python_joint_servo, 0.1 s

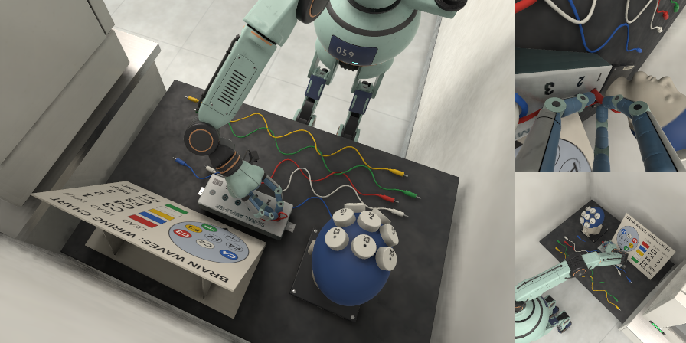R joints 19 68 54 58 71 -126, 656 -30 75, 20 75 -62, 13 61 78, 10, tips 0 -18 146, 7 8 145, -7 8 145. Torso joints 287. Base. Camera 897 37 839, -39 -17 -91, -39 92 -1
arm.servo_j([0.330, 1.183, 0.941, 1.018, 1.237, -2.197])
arm.gripper.move(0.010)
arm.move_thumb(0.000, -0.018, 0.146)
arm.move_index(0.007, 0.008, 0.145)
arm.move_middle(-0.007, 0.008, 0.145)
torso.move(0.287)
base.move(0.000, 0.000, 0.000)

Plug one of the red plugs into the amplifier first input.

arm.servo_j([0.333, 1.163, 0.959, 1.006, 1.235, -2.192])
arm.gripper.move(0.023)
arm.move_index(0.019, 0.009, 0.147)
arm.move_middle(-0.019, 0.009, 0.147)
